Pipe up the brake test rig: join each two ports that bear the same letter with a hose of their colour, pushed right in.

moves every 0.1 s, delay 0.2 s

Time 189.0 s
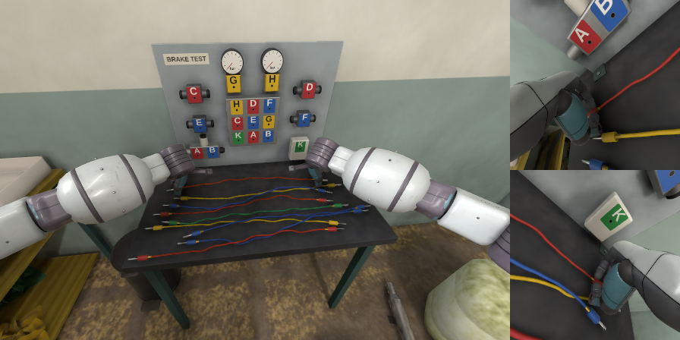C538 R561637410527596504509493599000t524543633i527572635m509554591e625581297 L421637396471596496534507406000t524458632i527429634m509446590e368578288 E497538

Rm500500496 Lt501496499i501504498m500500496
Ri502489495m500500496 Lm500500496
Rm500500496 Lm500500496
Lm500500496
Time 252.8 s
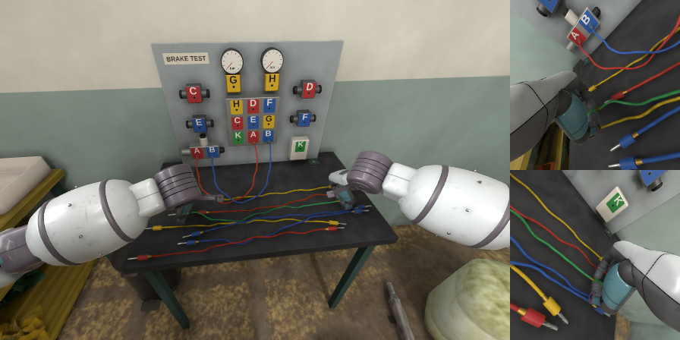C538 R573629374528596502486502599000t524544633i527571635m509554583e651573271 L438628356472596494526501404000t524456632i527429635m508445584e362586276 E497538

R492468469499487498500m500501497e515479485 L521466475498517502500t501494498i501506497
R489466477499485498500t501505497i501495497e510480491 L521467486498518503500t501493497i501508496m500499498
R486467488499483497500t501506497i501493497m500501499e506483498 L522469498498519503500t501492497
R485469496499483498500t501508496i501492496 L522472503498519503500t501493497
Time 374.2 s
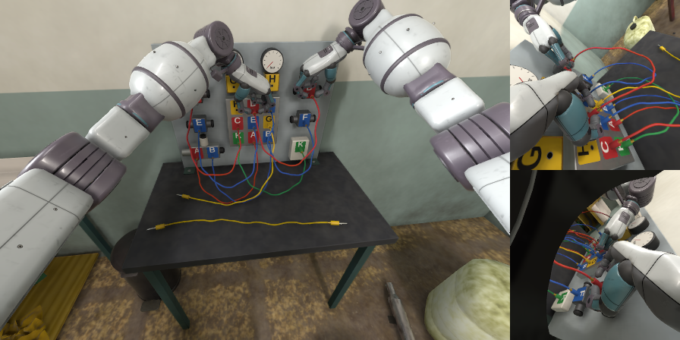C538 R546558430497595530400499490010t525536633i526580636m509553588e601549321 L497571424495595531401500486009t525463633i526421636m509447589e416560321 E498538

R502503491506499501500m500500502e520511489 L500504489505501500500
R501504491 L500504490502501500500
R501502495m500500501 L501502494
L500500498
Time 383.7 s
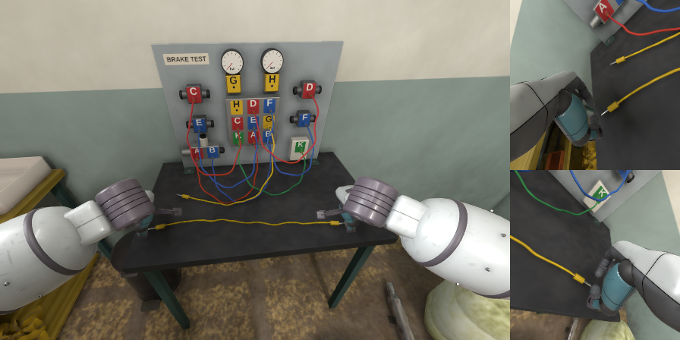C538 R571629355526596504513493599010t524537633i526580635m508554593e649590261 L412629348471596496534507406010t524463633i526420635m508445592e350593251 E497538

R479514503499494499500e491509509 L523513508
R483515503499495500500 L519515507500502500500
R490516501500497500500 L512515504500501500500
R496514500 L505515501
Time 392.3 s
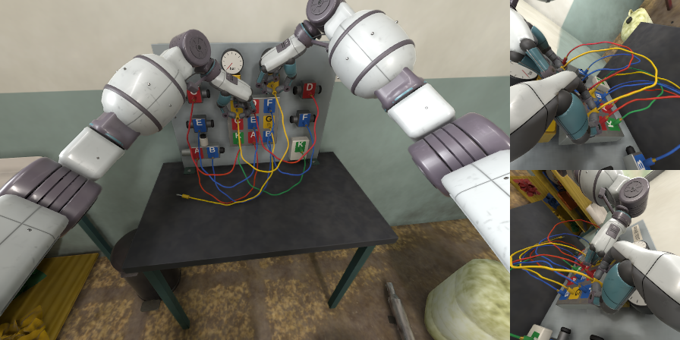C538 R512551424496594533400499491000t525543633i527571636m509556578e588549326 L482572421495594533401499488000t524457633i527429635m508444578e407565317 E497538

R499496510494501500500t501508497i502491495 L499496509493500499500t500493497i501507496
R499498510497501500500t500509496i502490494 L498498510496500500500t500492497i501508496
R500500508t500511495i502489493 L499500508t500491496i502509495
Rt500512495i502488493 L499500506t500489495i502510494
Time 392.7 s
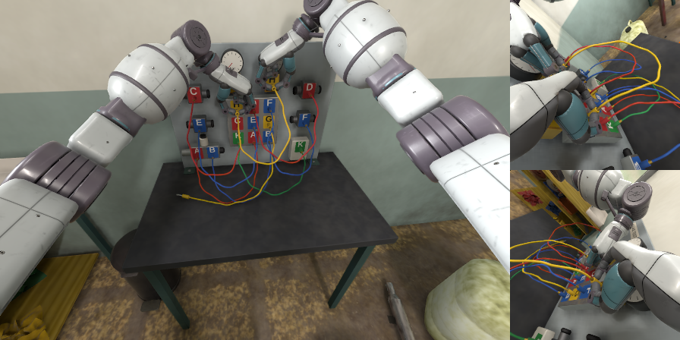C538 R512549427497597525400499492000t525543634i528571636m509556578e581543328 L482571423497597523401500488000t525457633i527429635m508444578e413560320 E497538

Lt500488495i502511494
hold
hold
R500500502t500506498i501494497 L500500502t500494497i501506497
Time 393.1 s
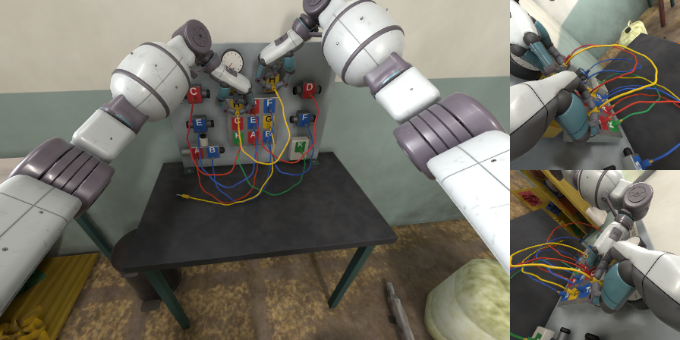C538 R512549427497597525400499492000t526543634i528571636m509556578e581543328 L482571424496597523401499488000t526457634i527429635m508444578e414559321 E497538

R500500501t500500499i500499500 L500500501t500500499i500501500
Rt500499500i500501500 Lt500501500i500499500
Rt500499500 L500500501t500501500
Rt500499500i500501500 Lt500501500i500498500
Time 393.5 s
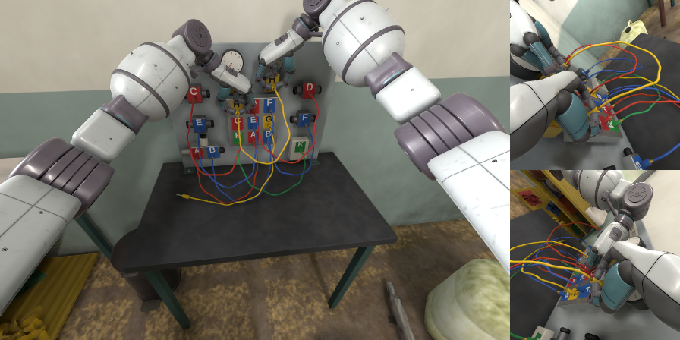C538 R512549427497597525400499492001t526542634i528571636m509556578e581543328 L482571423496597523401499488001t526458634i527429636m508444578e414559320 E497538

R500501500t500499500i500502500 L500501500t500501500
R501501497504499500500t499495500i499506500m500500501 L500501497504500500500t499505500i499495500m500500501
R501501494508498501500t499493499i499508499m500499507 L500501494508500501500t499506500i499493500m500501506
R502502490510497501500t499495500i499506500 L500501492511500501500t499504500m500500507
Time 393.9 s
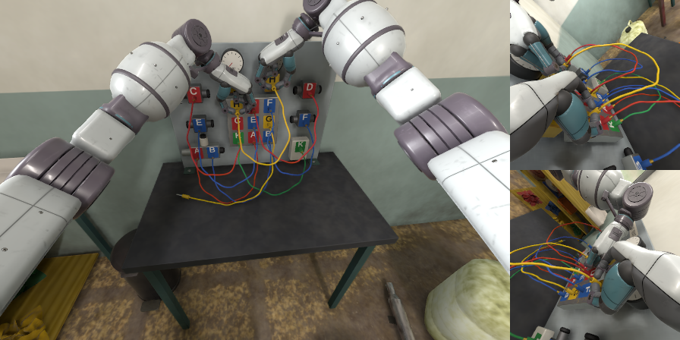C538 R512549427497596527400499492004t526540634i528574636m509556578e582544327 L482571423496597524401499488005t526460634i527426635m508444579e413560319 E497538

R502501488511497501500t499499500i499502500m500500507 L501501491512500501500t499501500m500500507
R502504487508498501500m500500507 L500503489510500501500m500500507
R502504487504499501500m500500507e520512491 L500505488506501501500m500501506
R501503492 L499503492m500501505
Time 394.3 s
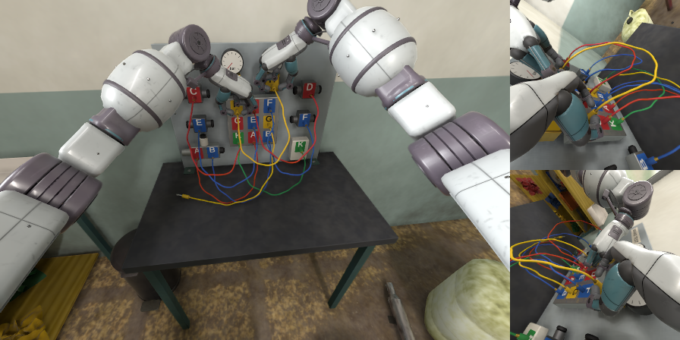C538 R513550423495591540401500488011t525536633i526580636m509555587e591552324 L482571420494592539401499488011t524464634i526420636m508444587e405567316 E497538

R501501496500500500500m500500503 L500502496m500500502
R500501500 Lm500500502
hold
hold
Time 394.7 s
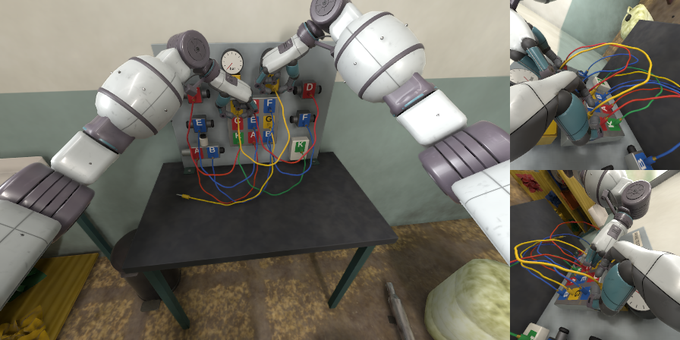C538 R513551421495591541401500488010t524537633i526580636m509554593e595553323 L482572418494591541401499488010t524464634i526420636m508445592e403569314 E497538

R499500502t500503500i501496500 L501500501t500497500i501504500
R499500504t500505500i501495500 L502500502t500495500i501505500
Ri501495500 Li501505500
Ri500495500 Lt500497500i500505500
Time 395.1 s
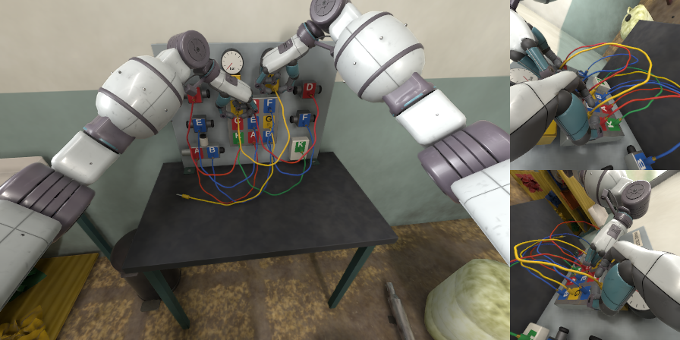C538 R513551422494591541401499488006t524539634i527576636m509554593e594552323 L482572418494591541401499488006t524461634i527423636m508445593e403568314 E497538

R499500500t500502500i500495500 Lt500498500i500505500
Rt499503500i500495500 Lt499497500i500505500
Rt500504500i501495500 Lt500496500i501505500
Rt500504500i501495500 L500500501t500496500i501505500
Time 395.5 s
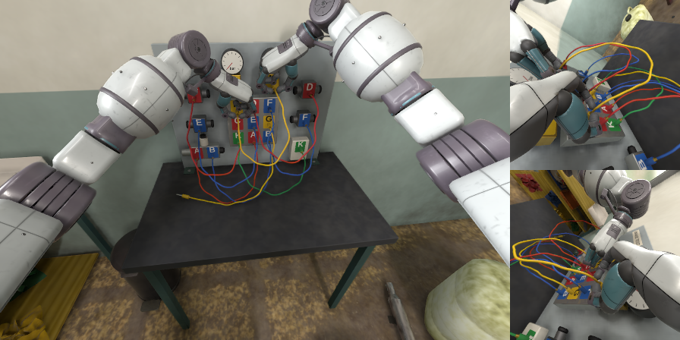C538 R513551422495591541401499488000t524542634i527571636m509554593e593552323 L483572419494591541401499488000t524458634i527429636m508445593e403568314 E497538

R500501503t500504500i500496500 L500501503t500496500i500505500
R499501506t500499499i501495499 L500501506t500499499i500501499
R499501508t500505497i501495497m500500499 L500501508t501491495i502508495m500500498
R498502510t501513493i502488493m500500496 L500502510t502483491i503516490m500501496
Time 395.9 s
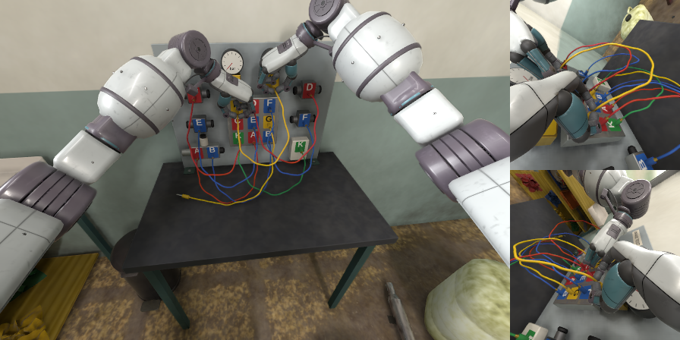C538 R512551423494591541401499488000t525544634i528567636m509554593e593552324 L483572419494591541401499488000t524455634i527432636m508445593e404568315 E497538

R498502511t502521489i503483488 L499503511t502478488i504520487
R498503513t502522489i504482488m500500496 L499503513m500500496
R499503515m500500496 L498503515i503519488m500500496
R499503516m500500496 L498503516m500500496
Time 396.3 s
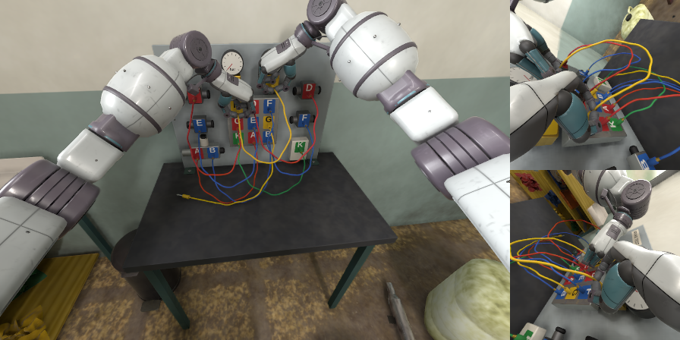C537 R512551425495591541401500488000t526546632i528565634m509555589e591552326 L483572422494591541401499488000t526454633i528434634m508446589e405568317 E497538

R499503516m500500496 L498503517m500500496
Rm500500496 Lm500500496
Lm500500496
Rm500500496
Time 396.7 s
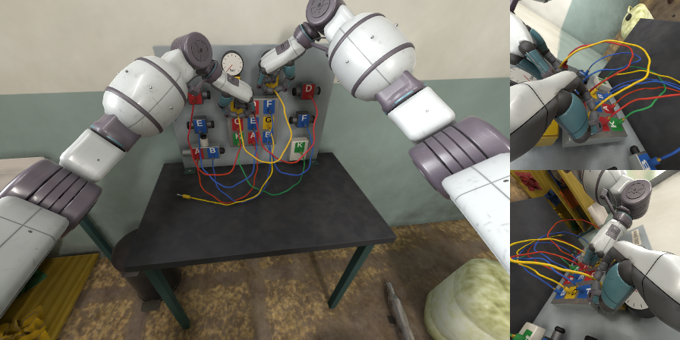C537 R512551426495591542401500488000t527546632i528565634m509555584e590552327 L483572423494591541401499489000t526455632i528435634m509446583e406568318 E497538

Lm500499497
R499503515 L498503515
R499503512m500501498 L499503513
R499503511 L499503511
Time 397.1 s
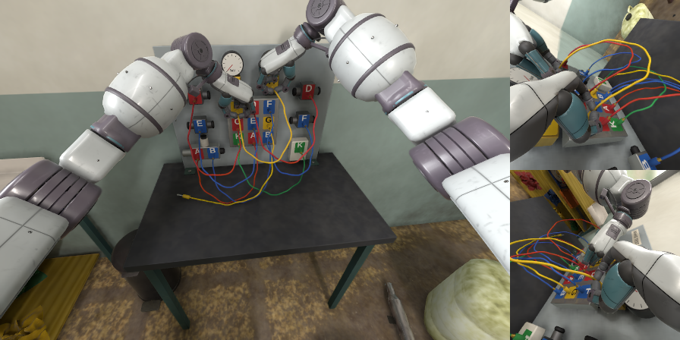C537 R512551426495591542401500488000t527546632i528565634m509555580e590552327 L483572422494591542401499489000t526455632i528435634m509445580e405568317 E497538

R499504511 L499504512
R499503512 L499503513
R499503515 L499502515
R498502516 L499502516
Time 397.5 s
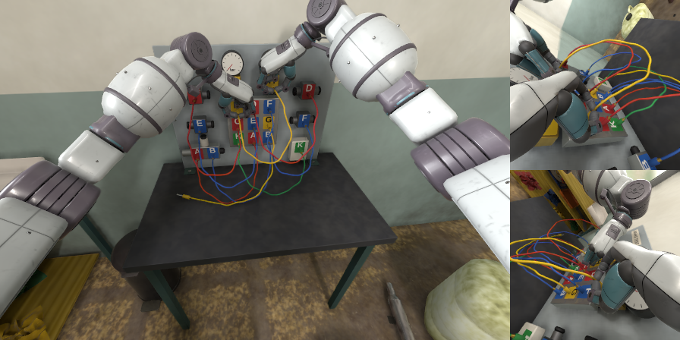C537 R512551425494591542401499488000t527546632i528565634m509556578e591552326 L483572422494591542401499489000t526455632i528435634m509445579e405568317 E497538

R498503517 L498503517
hold
hold
R499503513 L499503514
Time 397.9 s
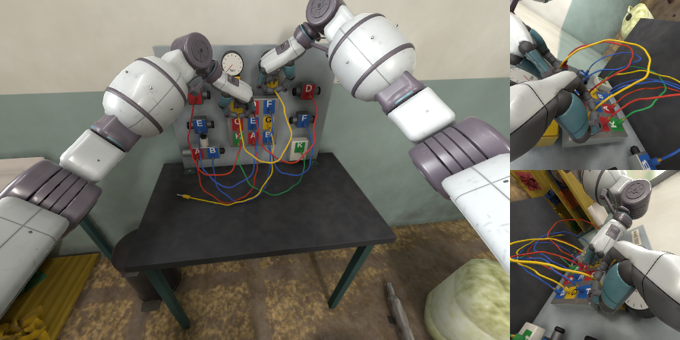C537 R512551426494591542401500488000t527546632i528565634m509556578e590552327 L483573423494591542401499489000t526455632i528435634m509445579e406568318 E497538

R499503511 L499503511
R499504511
L499504512
R499503513 L499503514
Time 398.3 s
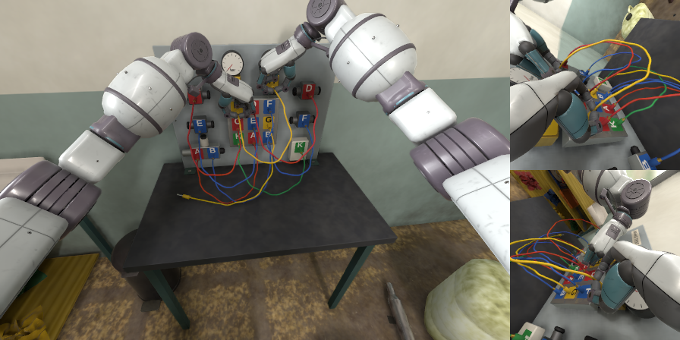C537 R512551425494591542401499488000t527546632i528565634m509556578e591552326 L483572422494591542401499489000t526455632i528435634m509445579e405569317 E497538

R499503515 L499503515
R498503516 L499503516
R498503517 L499503517
hold
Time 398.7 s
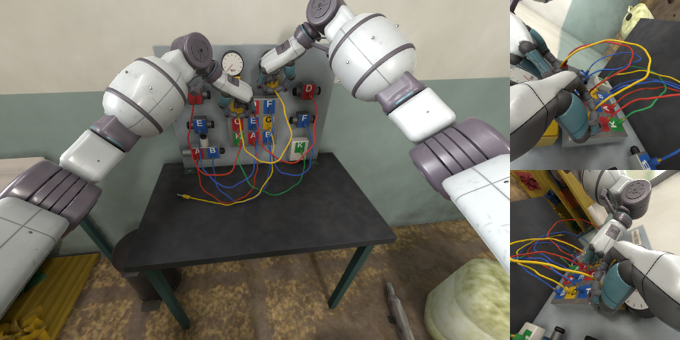C537 R512551426494591542401499488000t527546632i528565634m509556578e590552327 L483573422494591542401499489000t526455632i528435634m509445579e406568317 E497538

hold
R499503512 L499503512
R499504508 L499503509
R499504508 L499504508
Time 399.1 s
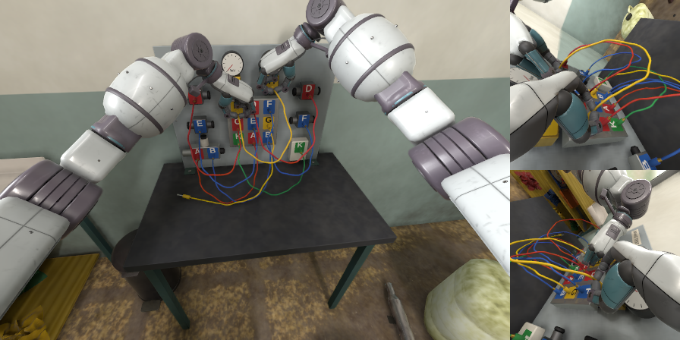C537 R512551426494590542401499488000t527546632i528565634m509556578e590552326 L483572422494591542401499489000t526455632i528435634m509445579e406569317 E497538

R499504509 L499504509
R499504511 L499505511
R499505512 L499505512e503494503
R499505513 L499505513
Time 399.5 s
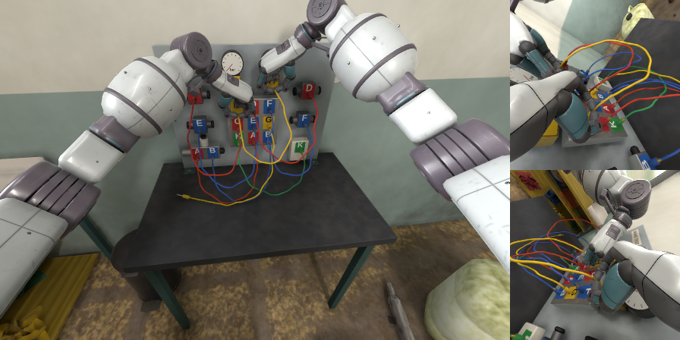C537 R512551425494591542401499488000t527546632i528565634m509556578e591552326 L483573422495591542401499488000t526455632i528435634m509445579e405569317 E497538

R499505514 L499505514
R499505515 L499505515
L499506516
R498505515
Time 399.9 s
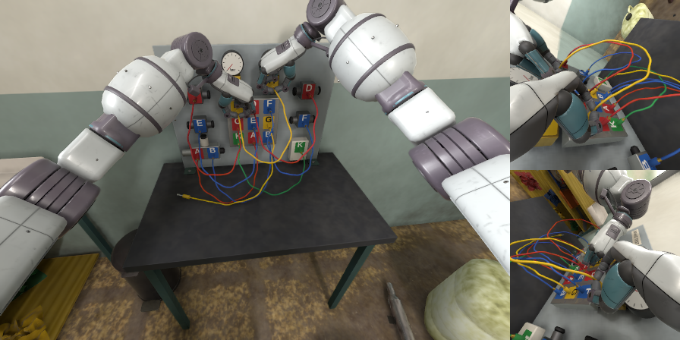C537 R512551426494591542401499488000t527546632i528565634m509556578e590552326 L483572422494591542401499489000t526455632i528435634m509445579e405568317 E497538

hold
hold
R499503508t500520490 L499503509t501478490i504517490m500499499
R500501503t499515493i502489493m500499503 L500501503t500484493i502511493m500500502
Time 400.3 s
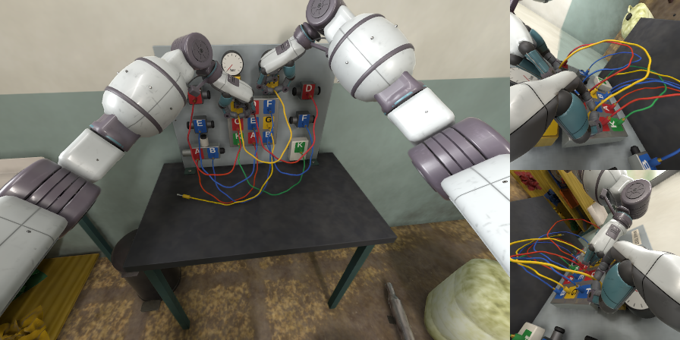C537 R512551426494591542401499488000t527546632i528565634m509556578e590552327 L483572423494591542401499489000t526455632i528435634m509445579e405568318 E497538

R500501503t498504499i500501499m500498509 L501501502t499495498i500499498m500500507
R500500503t497496501i498509501m500499509 L501501503499499499500t498503501i498491501m500501513
R500500502499502502500t497495501i497510501m500500508 L500501502499497497500t497504501i497490501
R501501500499505505500t497495501i498509501m500501507e509505496 L499501500500496495500t497504501i497490502m500500507
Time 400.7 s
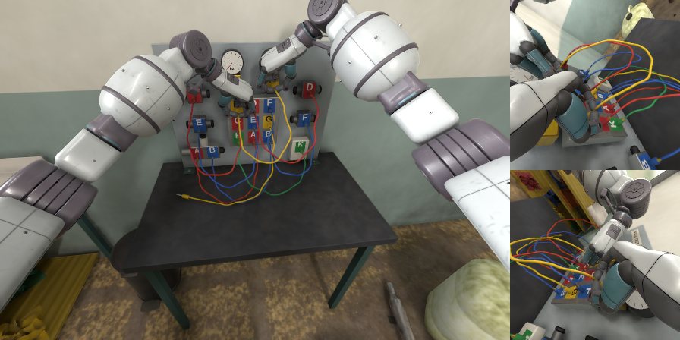C538 R512550424494591542401499488000t526545632i528568634m509554586e592552324 L483572421495591542401500488000t526456632i528432634m509445586e404568315 E497538

R502502498499506506500i499504501m500500503 L498502498500494494500t497503501i499497501
R503501496499506506500t498497501i500500501m500500503 L497500496501494495500t498503501m500500501
Rt500500501i500499500 L498500497500496497500
R501499499500501502500t501501500 L499500498500499498500t500499500
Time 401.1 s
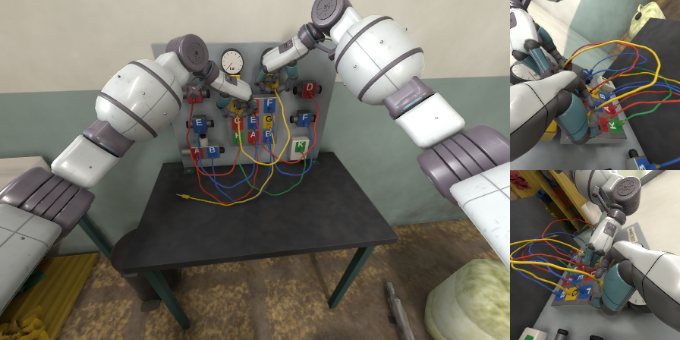C538 R512551423491591541400492495005t523540633i526577636m509554592e595555322 L483572419498591542402507481005t524460634i526424636m509445593e401571313 E498538

R499500500 L500500500
hold
hold
hold
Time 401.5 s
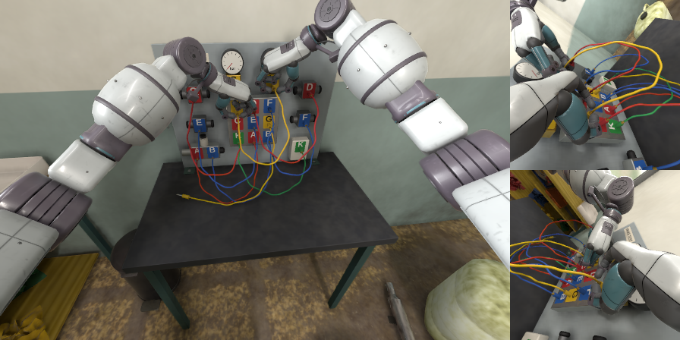C538 R513551423490591541401490496004t524541634i526576635m509554593e596556322 L482572419499591542402508480004t524459634i526424636m509445593e401572312 E497538

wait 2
Rt500501500i500498500 Lt500498500i500502500
Rt500505500i501495500 Lt501495500i501506500
L501500500
Rt500504500i501495500 Lt500496500i501506500
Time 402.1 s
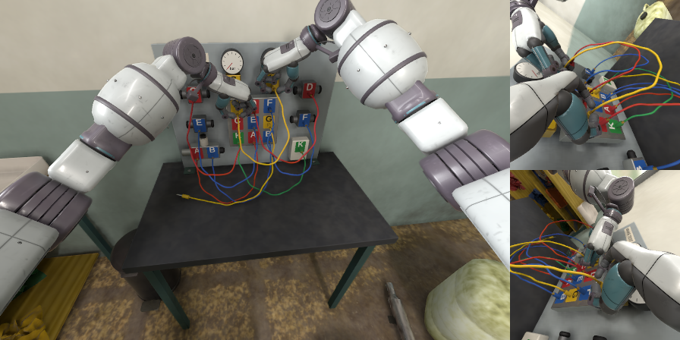C538 R513551423490591541401490496003t524541634i527575635m509554593e596556322 L482572419499591542402508480002t524458634i526425636m509445593e401572312 E497538

Rt500504500i500495500 Lt500497500i501506500
Ri500495500 Lt500502499i501506499
Rt500499500i501495500 Lt500497498i500504498
Rt500504497i501496498m500500499 Lt501487493i502512493m500500497
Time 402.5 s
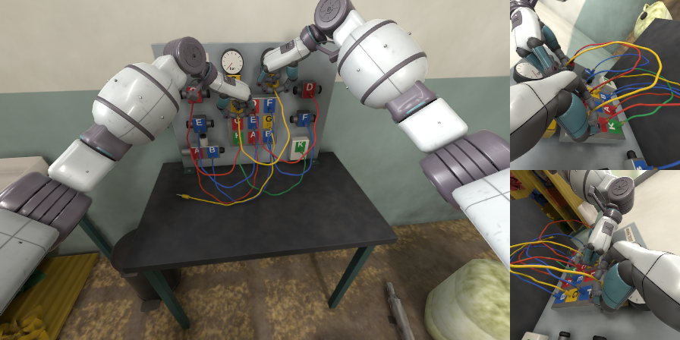C538 R513551423490591541401490496000t524546634i527569636m509554593e596556322 L483572419499591542402508480000t524455634i528432637m509445593e401572312 E497538

Rt501512494i502490494m500500497 Lt503479489i504517488m500501496
Rt502519490i503484490m500499496 Lt503477488i504519487
Rt502520489i503483489m500500496 Lm500500496
Rm500500496 Lm500500496
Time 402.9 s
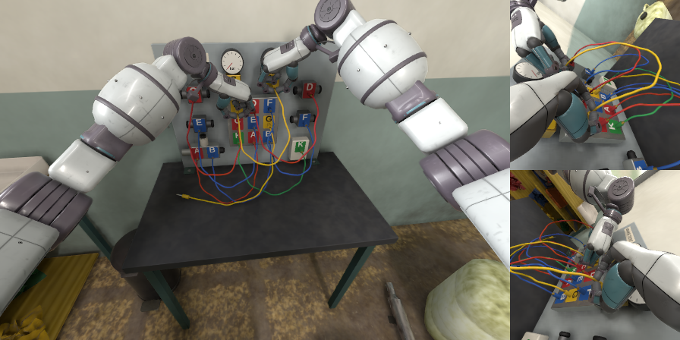C538 R513551422490591541401490496000t525546633i528567635m509554591e596556322 L483572419499591542402508480000t525454633i528433635m509446590e401572312 E497538

Rt502519489m500500496 Lm500500496
Rt501515492i502486492m500500496 Lm500500496
Rt500511494i501490494m500500496 Lm500500496
Rt500509496i501492496m500500496 Lm500500496
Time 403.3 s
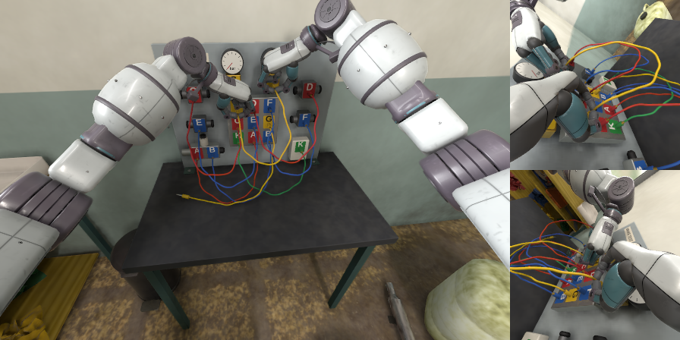C538 R513551423490591541401490496000t525548633i529566635m509554586e596556322 L483572419499591542402508480000t525453633i528433635m509446585e401572312 E497538

Rm500500496 Lm500500496
R500500503m500500496 L500500502m500499497
R499501505t501510495i501491495m500501497 L500500505
R498501506t501511494i501490494m500502498 L500501506m500499499
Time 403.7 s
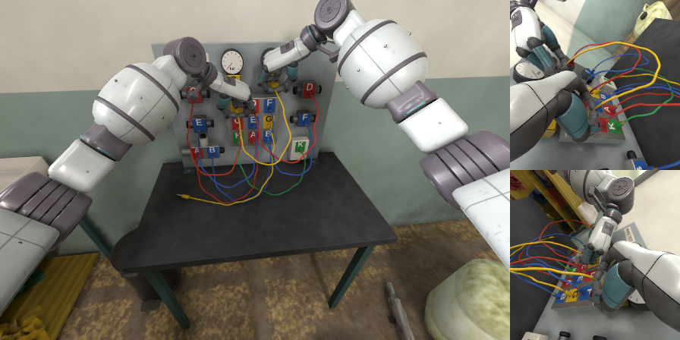C538 R513551423490591541401490496000t525547633i529567635m509554581e596556322 L483572419499591542402508480000t525453633i528433635m509446580e401572312 E497538

R499502508t501513493i502488493 L499502508
R499502510t502515492i503487492 L499502510
R499503512t502517491i503485491 L499502511
R498503513t502519490i504483490 L499503513t502479489
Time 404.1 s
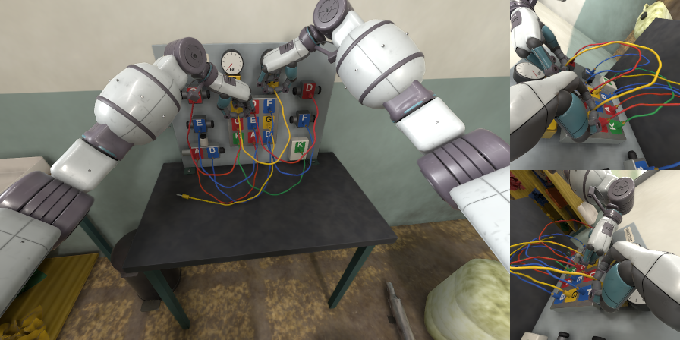C537 R512551424490590541401490496000t525547633i528566634m509556578e595556323 L483572421499591542402508480000t525453633i528433635m509444579e402572314 E497538

R498503515t502521489i504482489 L499503515
hold
hold
hold
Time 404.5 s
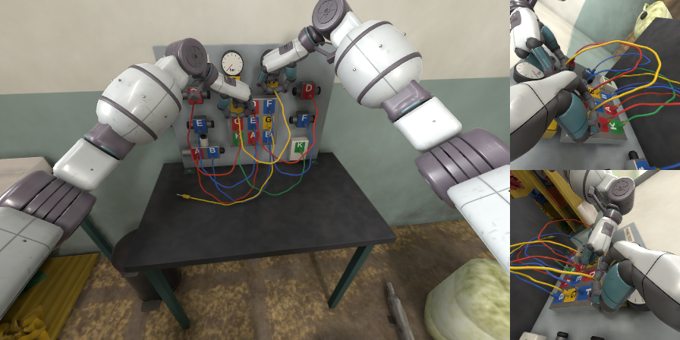C537 R512551426489590542401490496000t526547632i528565634m509556578e594556325 L483572422499591542402508480000t526454632i528434634m509444579e403572315 E497538

hold
R499503511 L498503514
R499503509
R499503507 L498503515
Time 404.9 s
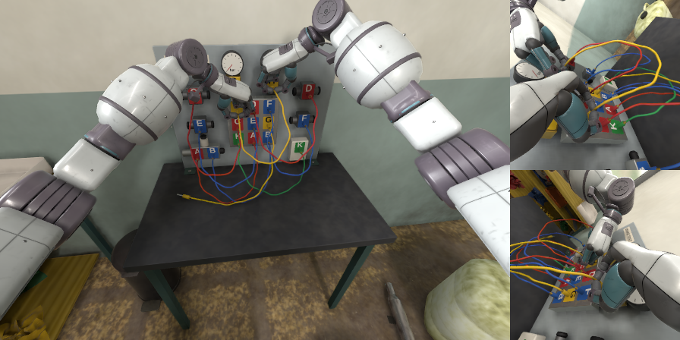C537 R512551425489590542401490496000t526547632i528565634m509556578e594556324 L483572422499590543402508480000t526454632i528434634m509444579e402572315 E497538

R500502505
L498503516
hold
hold
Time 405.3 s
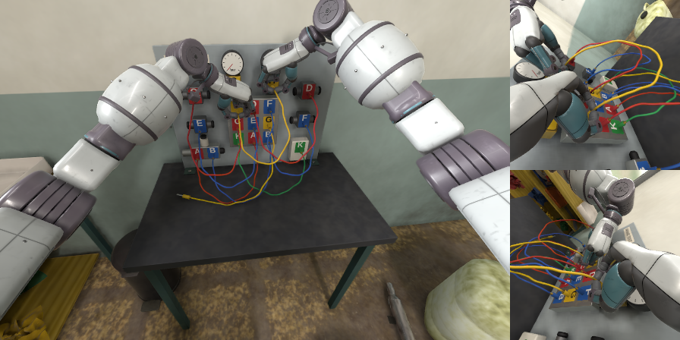C537 R512551424489590542401490496000t526547633i528566634m509556578e595557324 L483573422499590543402509480000t526454632i528434634m509444579e402572314 E497538

R499503507 L498504515
L498505513
hold
L498506514
L498506515
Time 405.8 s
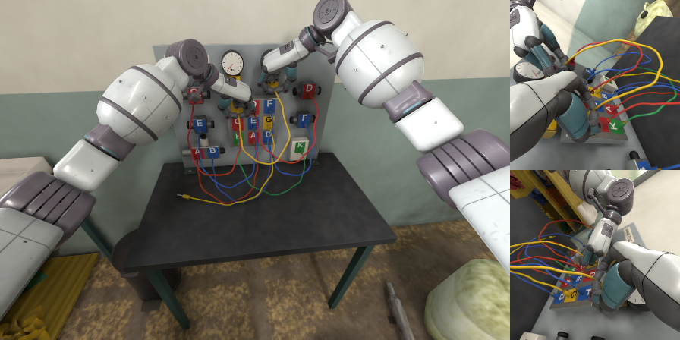C537 R512551424490590542401490496000t526547633i528566634m509556578e595556324 L483573422499590543402509480000t526454632i529434634m509444579e402573314 E497538

L498506516
L498505516
L497505517
L497504517
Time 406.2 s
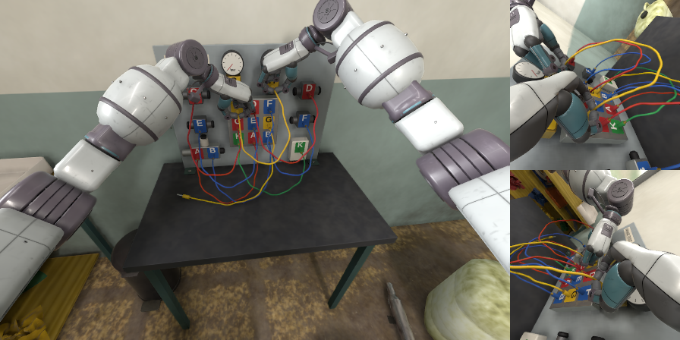C537 R512551425490590542401490496000t526547633i528566634m509556578e595557324 L483573422499590543402509480000t526455631i529435633m509444579e403573314 E497538

Li503517490
hold
hold
L500503510
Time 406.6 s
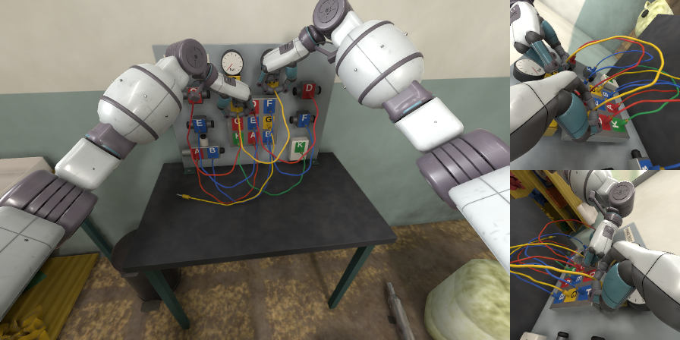C537 R512551424490590542401490496000t526547633i528566634m509556578e595556323 L482573424499590543402509480000t526454632i528434634m509444579e403572314 E497538

hold
hold
hold
R499504509 L500502507t501481491i503515491m500500501
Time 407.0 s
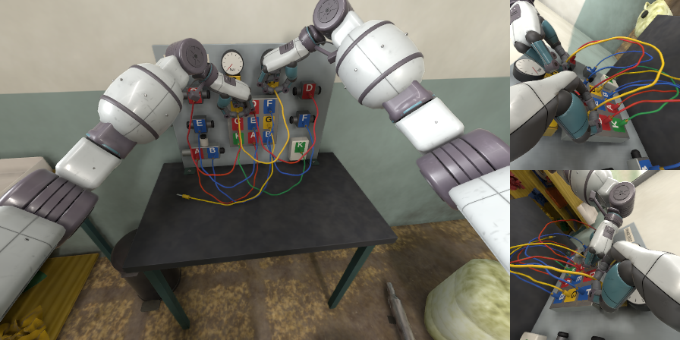C537 R512551424490590542401490496000t526547633i528566634m509556578e595556323 L482573424499591542402509480000t526454632i528434634m509444579e403572315 E497538

R498505511 L500502504t500492497i501504497m500501506
R498506513 L500502504t499504500i499491500m500501511
R499506514 L500502504t499509501i498487501m500499509
R499506515 L500502504t499510502i498486502m500499508
R499504511 Li499492501m500500505
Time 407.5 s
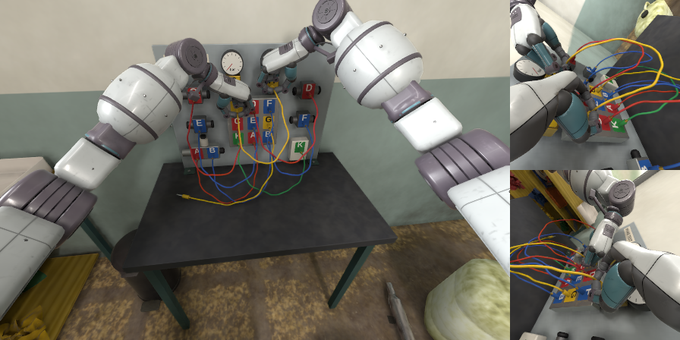C537 R512551425489590542401490496000t526547632i528566634m509556578e594556324 L482573423499591542402509480000t525456632i528430633m509446587e403572314 E497538

R499503509 L499501498t500502500i500498500
R498503510 L499501496i500501500
R498503511 L499502495
R498502511 L500502496t500499500
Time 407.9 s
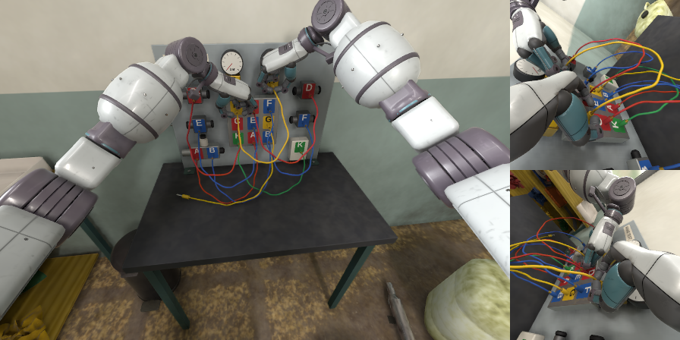C537 R512552427489590542401490496000t526547632i528565634m509556578e593556324 L482572423499591542402508480011t524464633i526420635m509445593e402572314 E497538

hold
hold
L499503503
hold
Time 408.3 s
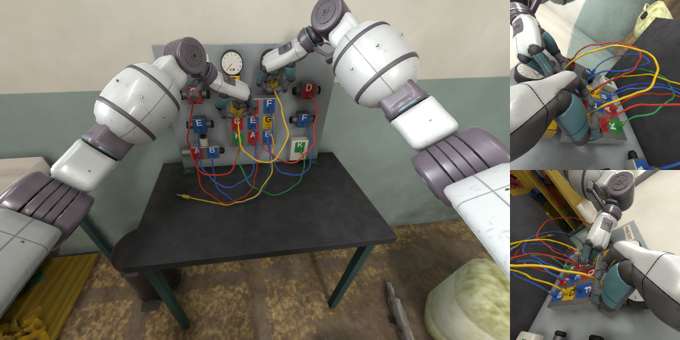C537 R512551427489590542401490496000t526547632i528565633m509556578e592556324 L482572421499591542402508480010t524463633i526420635m509445593e401572314 E497538

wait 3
L499505504
L498506506
hold
hold
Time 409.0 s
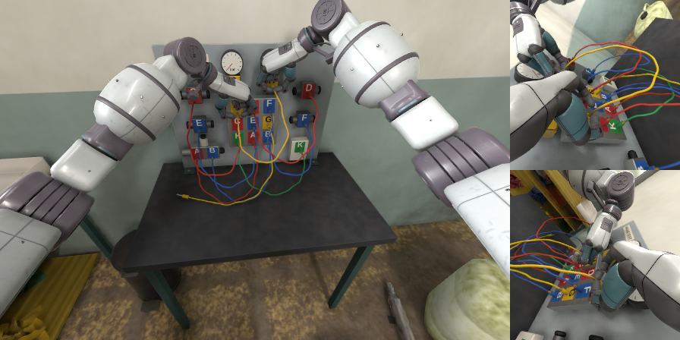C537 R512551427489590542401490496000t526547632i528565633m509556578e592556324 L482572421499591542402508480010t524463633i526420635m509445593e402573314 E497538

hold
R499502508t501521490i503483490m500500501 L500498498
R499501504t500513494i502491495m500499504 L500493491
R500501502499500500500t498499499i499505500m500497509 L501487482
R500500499500500500500t498491501i498513501m500500510 L502485473e485497494
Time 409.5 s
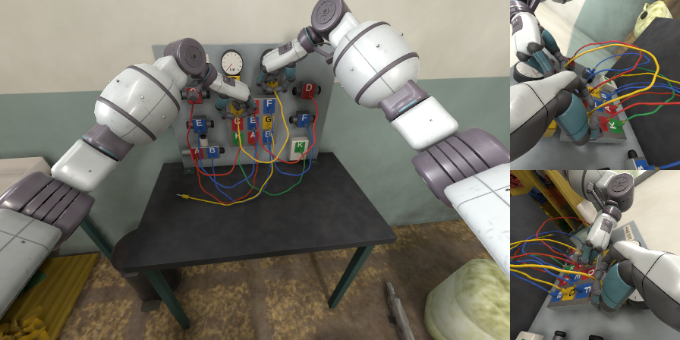C538 R512551427489590542401490496000t526547632i529565634m509556579e593556324 L482572420499591542402508480010t524463633i526420635m509445593e401572313 E497538

R500498496t498489502i498515502m500500508 L504486461
R500495492t498490502i498511502m500500507 L502489452500499500500
R501493490t499496501i499504501 L494498448499496500500
R502492489t500500499i499500500 L483505451498493500500
